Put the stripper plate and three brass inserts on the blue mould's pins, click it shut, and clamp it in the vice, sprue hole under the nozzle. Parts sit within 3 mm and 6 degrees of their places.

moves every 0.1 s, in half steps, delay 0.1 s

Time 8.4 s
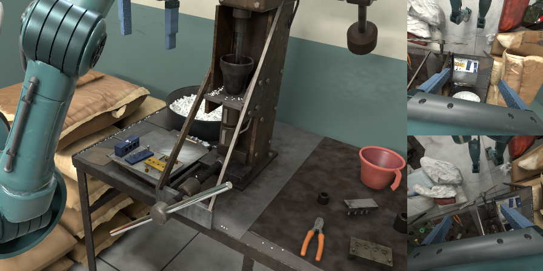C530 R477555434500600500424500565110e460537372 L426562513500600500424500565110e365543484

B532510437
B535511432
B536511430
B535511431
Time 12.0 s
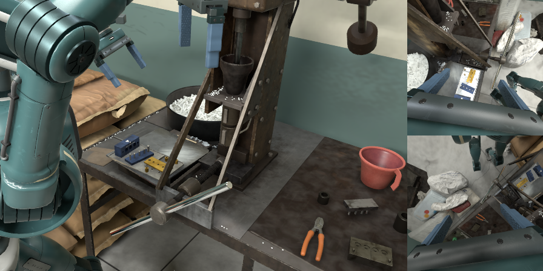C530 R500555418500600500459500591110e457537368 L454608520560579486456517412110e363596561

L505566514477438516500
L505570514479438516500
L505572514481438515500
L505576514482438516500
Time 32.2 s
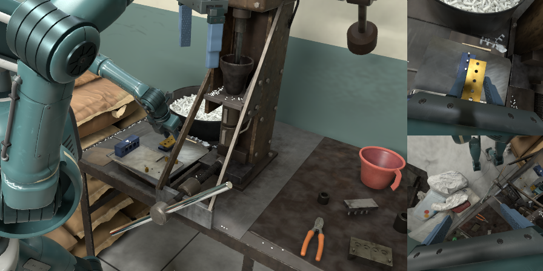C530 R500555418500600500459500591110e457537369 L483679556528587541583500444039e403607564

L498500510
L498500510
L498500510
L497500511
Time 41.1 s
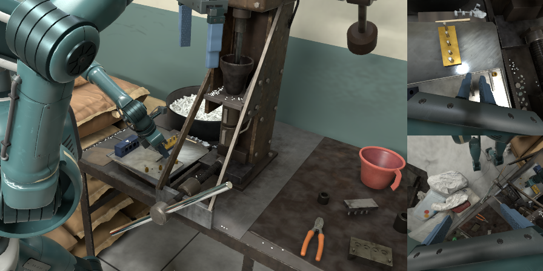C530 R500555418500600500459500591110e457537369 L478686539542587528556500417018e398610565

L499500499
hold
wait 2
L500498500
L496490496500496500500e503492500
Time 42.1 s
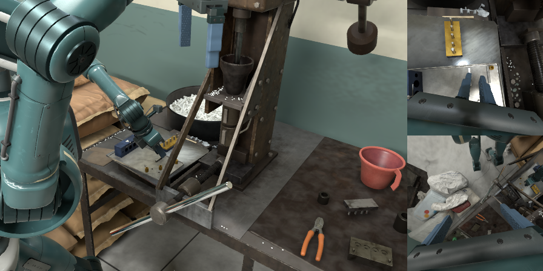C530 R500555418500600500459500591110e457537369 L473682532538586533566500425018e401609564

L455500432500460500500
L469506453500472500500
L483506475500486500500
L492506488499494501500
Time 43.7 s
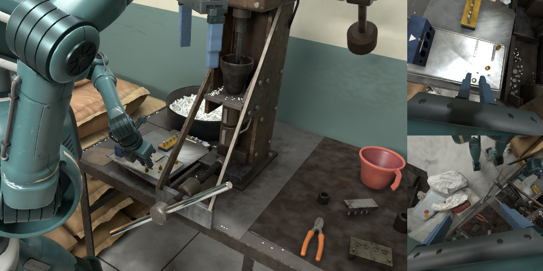C530 R500555418500600500459500591110e457537369 L465684519527587541583500445018e415614559

L500510500e506496497
L500506500e504494499
hold
hold
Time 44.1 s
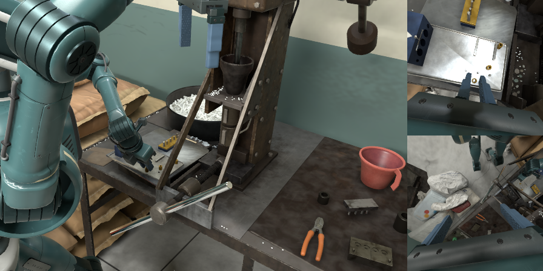C530 R500555418500600500459500591110e457537369 L465686519528587541583500445018e416614559

hold
L500500500501500499482
hold
L500500500500500500500
hold
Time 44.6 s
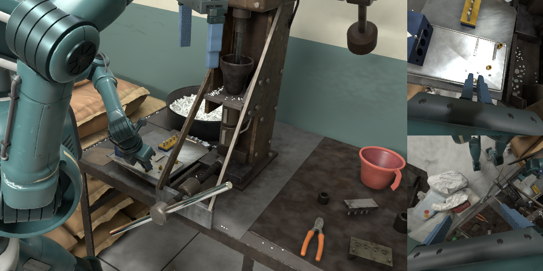C530 R500555418500600500459500591110e457537369 L465686519528586542583500445009e416614559

L500494500
L499482501
L501472507
L506470516
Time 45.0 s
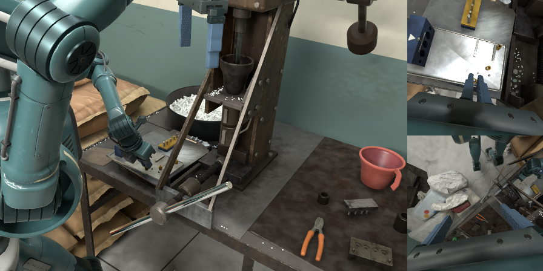C530 R500555418500600500459500591110e457537369 L465683519528586542583500445009e416613559

L514472536
L522476563
L527480584
L532484592
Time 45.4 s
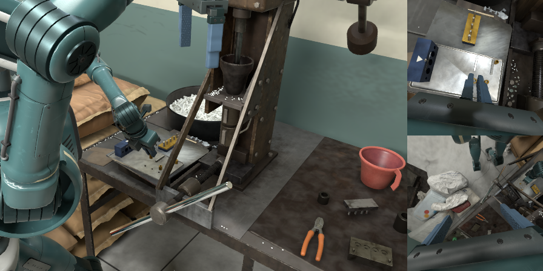C530 R500555418500600500459500591110e457537369 L468678530528587542583500445009e409609562

L533488594
L532494595500498500500e466490507
L528498588e477492504
L524504572e484498503
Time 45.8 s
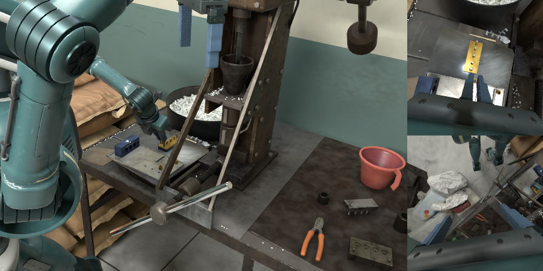C530 R500555418500600500459500591110e457537369 L475676551527587542584500446009e399607565

L517508549e497502500
L507510523
L503506506
L500504500
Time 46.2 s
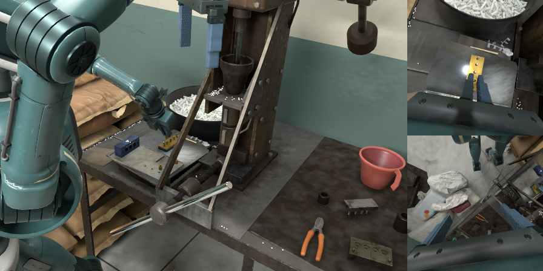C530 R500555418500600500459500591110e457537369 L478677560527587542584500445009e397607565

hold
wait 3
L500502500
L501504499
L501506499
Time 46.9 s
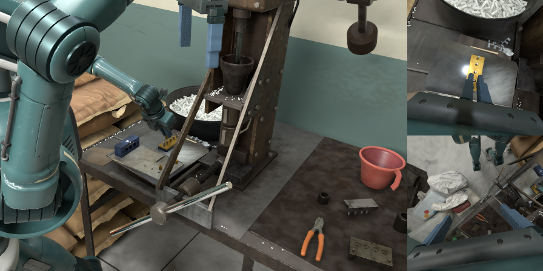C530 R500555418500600500459500591110e457537369 L478678560527587542584500446009e397608565

L500508500
L500510500
L500510500
L500510500
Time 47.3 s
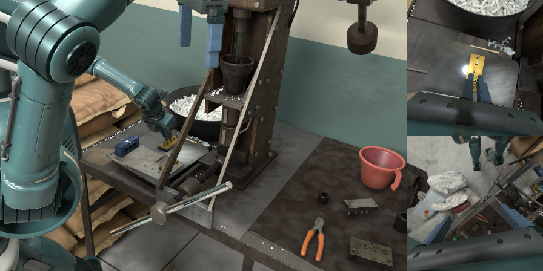C530 R500555418500600500459500591110e457537369 L478679560527587542584500446009e398608565

L500510500
L500510500
L500510500
L501510499
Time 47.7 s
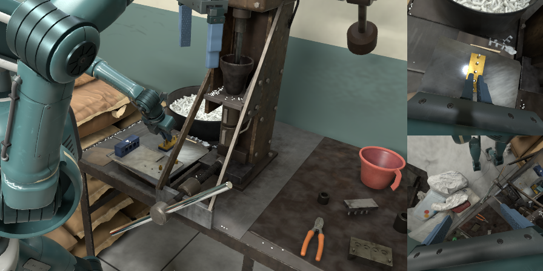C530 R500555418500600500459500591110e457537369 L478681560527587542584500446009e398609565

L501510499
L500506500
L500502500
hold
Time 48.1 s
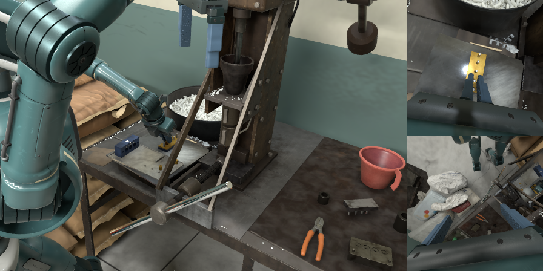C530 R500555418500600500459500591110e457537369 L478683560527587542584500446009e399610565

hold
L500502500500500500510
L500502500500500500509
hold
hold
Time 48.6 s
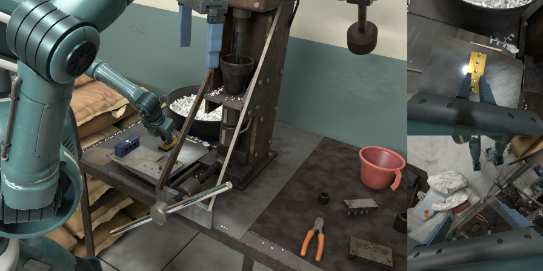C530 R500555418500600500459500591110e457537369 L478684560527586542584500446018e399610564

L500492500
L500482497500502500500
L499476487500512500500
L500478470500524500500
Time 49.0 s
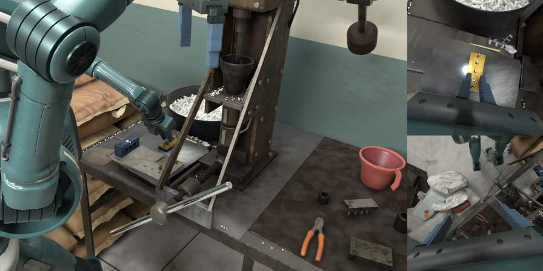C530 R500555418500600500459500591110e457537369 L478681559528586542583500444018e398609565

L498484453500538500500
L499492439500550500500e480492502
L498498432500554500500e481496503
L497504430500556500500e484498501
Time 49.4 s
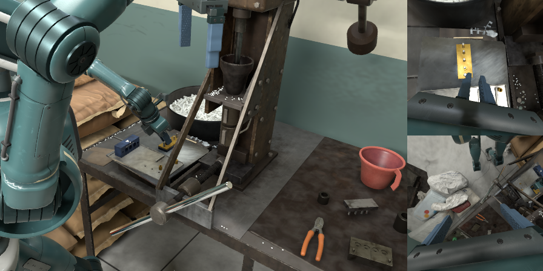C530 R500555418500600500459500591110e457537369 L478678548540586531561500421018e394608565

L495508429499556499500
L495508429499556499500
L497508430500554500500
L495510432499552501500
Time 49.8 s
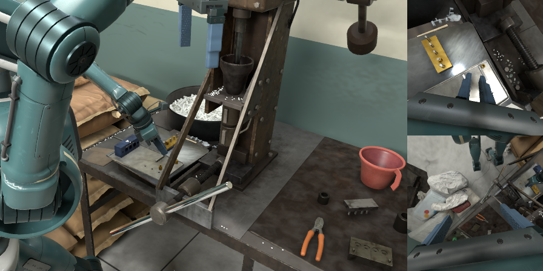C530 R500555418500600500459500591110e457537369 L477680532549586511522500402018e391608565

L494512446499542501500
L496510469500524500500
L498508486500512500500
L499504493500506500500
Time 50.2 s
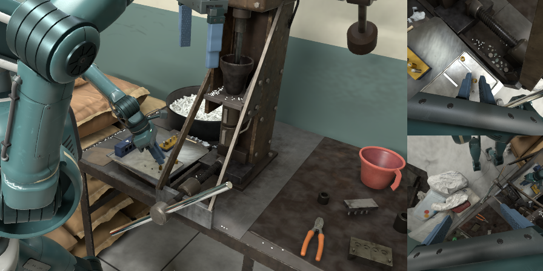C530 R500555418500600500459500591110e457537369 L477682522550586498496500400018e392609565

L500502497500502500500e503496497
Le504492499
L501500501500500500500
hold
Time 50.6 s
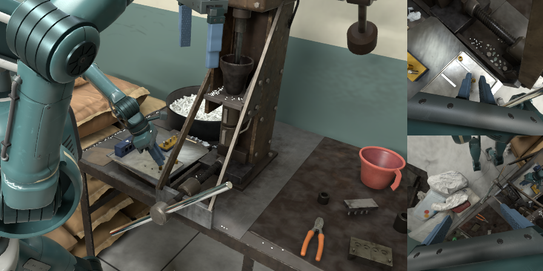C530 R500555418500600500459500591110e457537369 L476682521550586497494500400018e393608565

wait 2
L500506500
L500512500
L500516500
L500514500
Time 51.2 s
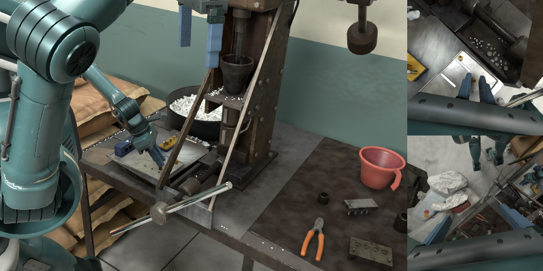C530 R500555418500600500459500591110e457537369 L477684522550587497494500400018e393609565

L500510500
L500506500
hold
hold
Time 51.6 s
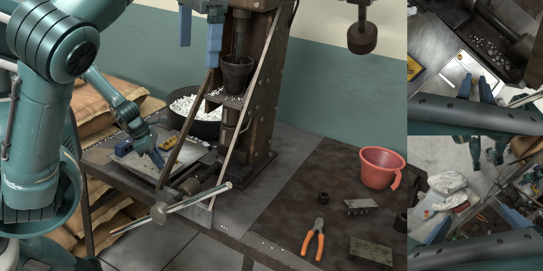C530 R500555418500600500459500591110e457537369 L477686521550587497494500400018e394610565

hold
L500500500500500500482
hold
hold
hold
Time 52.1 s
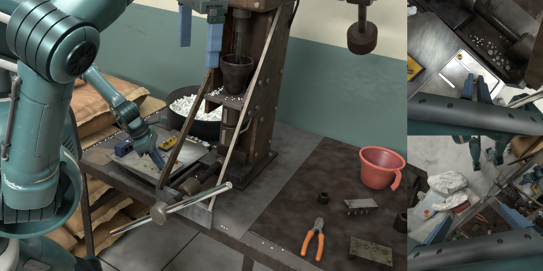C530 R500555418500600500459500591110e457537369 L477686521550587497494500400009e394610565

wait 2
L500494500
L500484500
L501476507500496500500
L503472519500488500500
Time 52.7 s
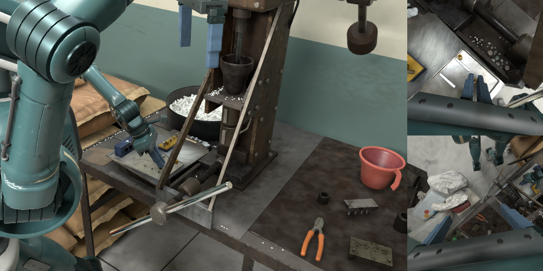C530 R500555418500600500459500591110e457537369 L477684522550587497494500400009e394609565

L505474536500476500500
L508480554500462500500
L511484566500452500500
L510486571500450500500e504490499
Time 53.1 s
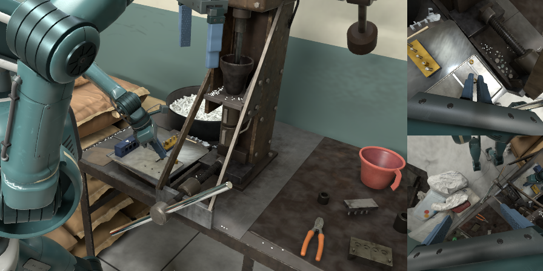C530 R500555418500600500459500591110e457537369 L478679529550587506512500401009e391608565

L509488573500450500500
L509490573500448500500
L509494573501448501500
L509498573501450501500
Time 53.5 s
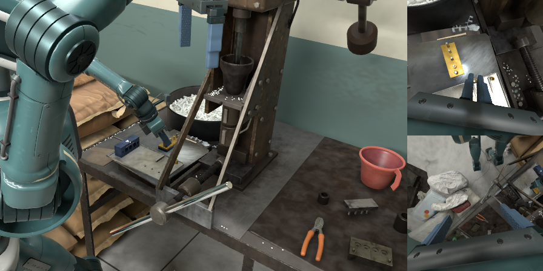C530 R500555418500600500459500591110e457536368 L480676545544587524550499413009e392606565

L506506567500452500500
L505510560500456500500
L506510546501466499500
L503508524501482499500
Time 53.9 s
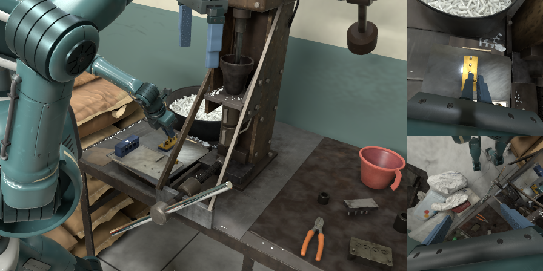C530 R500555418500600500459500591110e457536368 L481677561531587538578500437009e397607565

L501506510500492500500
L501504504
L500504503500498500500
hold
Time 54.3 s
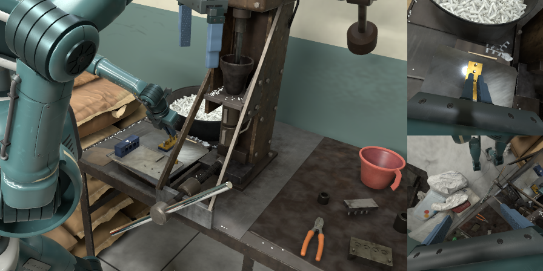C530 R500555418500600500459500591110e457536368 L481678564528587541583500445009e399608565

hold
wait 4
L500502500
L500506500
L500510500
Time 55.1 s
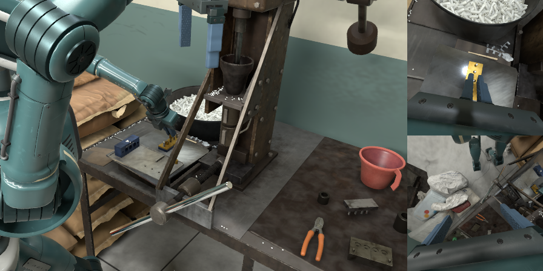C530 R500555418500600500459500591110e457536368 L481679564528587542584500445009e399608565

L500510500e506498500
L500512500e503498500
L500512500e503502500
L500510500
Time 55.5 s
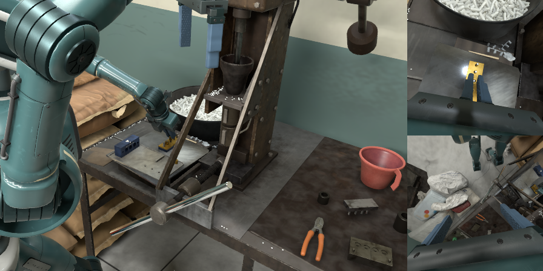C530 R500555418500600500459500591110e457536368 L481681564528587542584500445009e399608564

L500508500
L500508500
L500506500
hold
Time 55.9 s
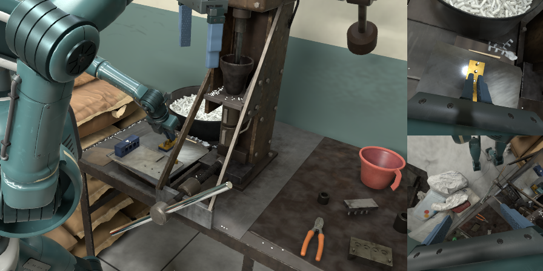C530 R500555418500600500459500591110e457537368 L481683564528587542584500445009e400609564

hold
L500502500500500500510
L500502500500500500509
L500500500
hold
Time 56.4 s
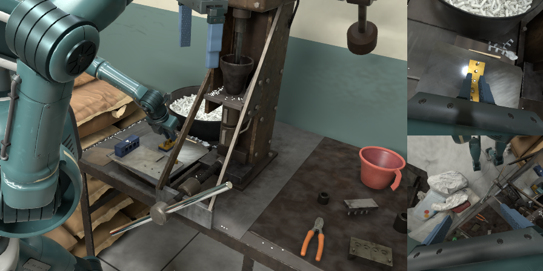C530 R500555418500600500459500591110e457537368 L481684564528587542584500445018e400609564

L500492500
L501482499500502500500
L503478495500512500500
L505480485500524500500
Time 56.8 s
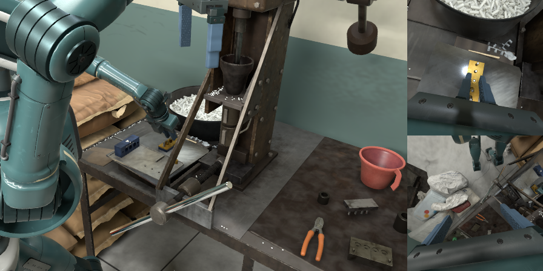C530 R500555418500600500459500591110e457537368 L481682564528587542583500445018e399609564

L508486474500538500500
L512490468500548500500
L513494464500554500500
L512498462500556500500e480492502
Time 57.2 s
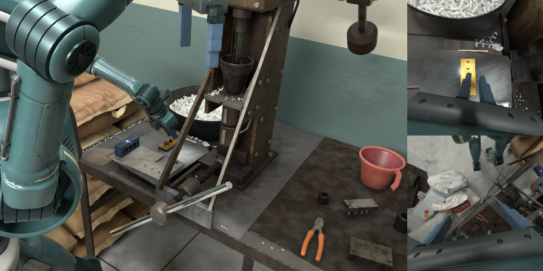C530 R500555418500600500459500591110e457537368 L483678559538587533565500424018e395608565

L511500461500556500500e483492502
L509500462500556500500e492496500
L508502461500556500500
L508504461500556500500
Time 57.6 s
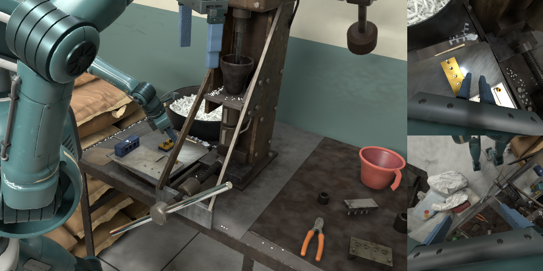C530 R500555418500600500459500591110e457537369 L486678551548587514528500404018e392607565

L508506461500556500500
L508506461500558500500
L508504461500558500500
L505504461500556500500
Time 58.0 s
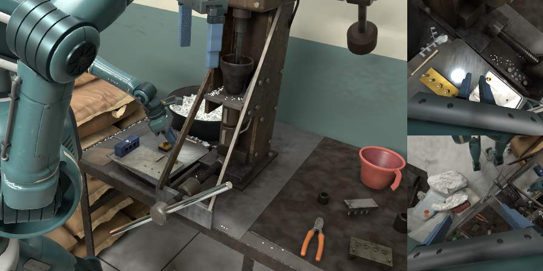C530 R500555418500600500459500591110e457537369 L487679542549587492485500401018e392607565

L503508462500554500500
L503510465500554500500e527506494
L502508472500542500500e523504496
L501506483500524500500e514504498
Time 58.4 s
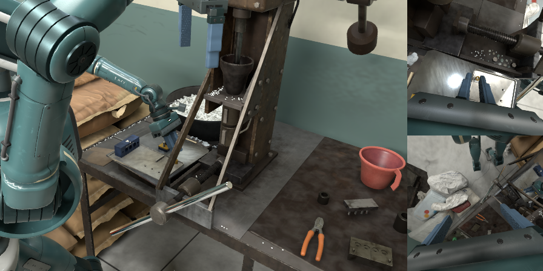C530 R500555418500600500459500591110e457537369 L489681534542587473446500416018e397608565

L500504492500512500500
L502504496500508500500
hold
L499502499
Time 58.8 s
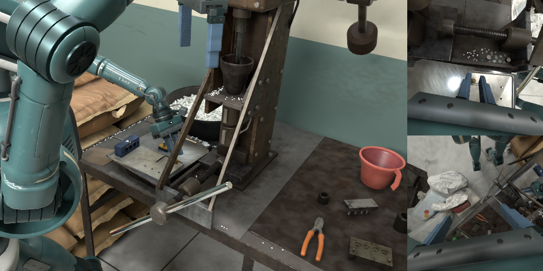C530 R500555418500600500459500591110e457537369 L489682531538587468435500424018e399609564

hold
hold
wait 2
L501506501
L500512503
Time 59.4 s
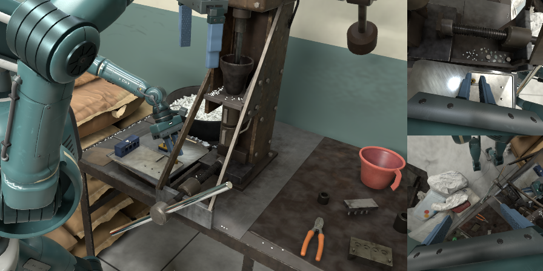C530 R500555418500600500459500591110e457537369 L489682531538587467435500424018e399609564

L500516500
L500514500
L500510500
hold
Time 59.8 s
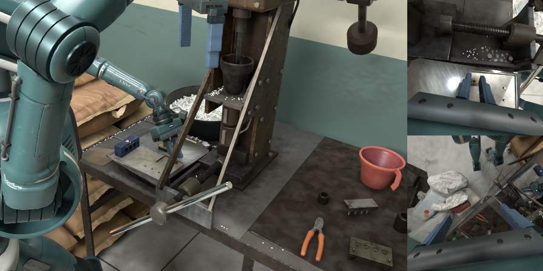C530 R500555418500600500459500591110e457537369 L489685531538587467435500424018e400610564

hold
hold
L500500500501500499482
hold
hold
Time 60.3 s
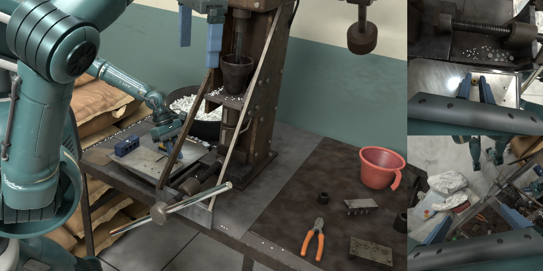C530 R500555418500600500459500591110e457537369 L489685531538587468435500424016e400610564

hold
hold
hold
L499494501
L499482501
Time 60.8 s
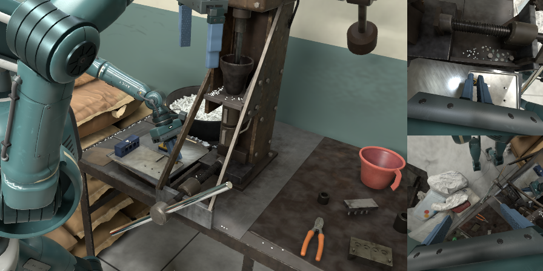C530 R500555418500600500459500591110e457537369 L489685531538587468435500424009e400610564

L500474506500494500500
L502476511499482499500
L502484511
L500496506500496500500
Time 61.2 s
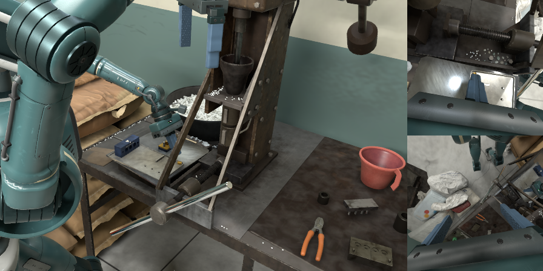C530 R500555418500600500459500591110e457537369 L489680533541586471441501419000e398609565

L500500500
hold
hold
L503504495496498496524
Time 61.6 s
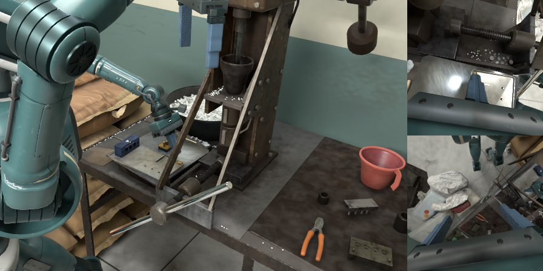C530 R500555418500600500459500591110e457537369 L489680533541586471442501419000e397608565

L505508490493494490500
L506512489489492485500
L506512486489492485500
L506508489492496488500
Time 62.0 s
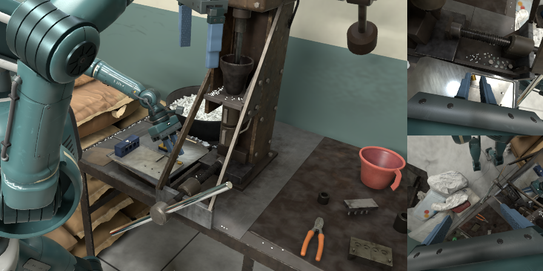C530 R500555418500600500459500591110e457537369 L490682531549581468445500416024e395610565

L503504495495498494500
L501504499496498496500
L503502497
hold
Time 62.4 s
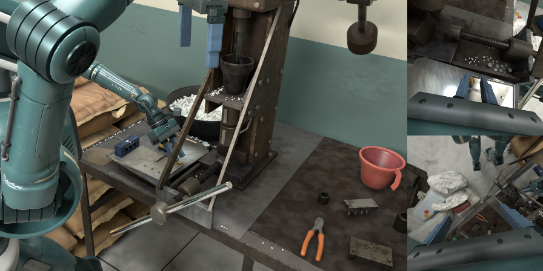C530 R500555418500600500459500591110e457537369 L491683530554577466447500415024e394612565

hold
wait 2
L500500500499498499500
hold
L499502499500500500500
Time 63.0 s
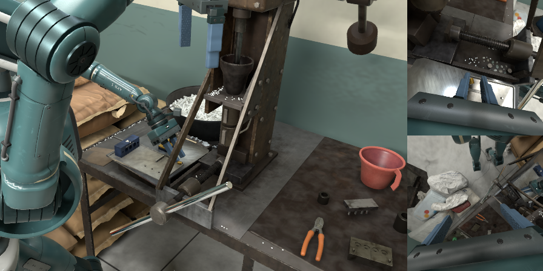C530 R500555418500600500459500591110e457537369 L491683529555577466447500415024e394612565

hold
hold
L501504501
L501508501
L500508500
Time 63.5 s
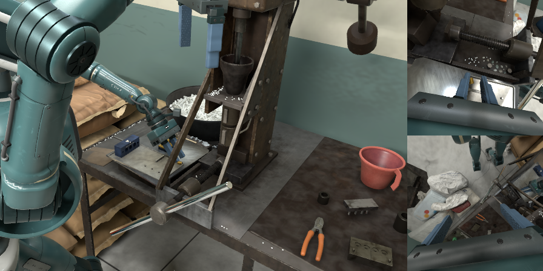C530 R500555418500600500459500591110e457537369 L491684529555577466447500415024e394613565

L499508501
L499508501
L500506500
hold
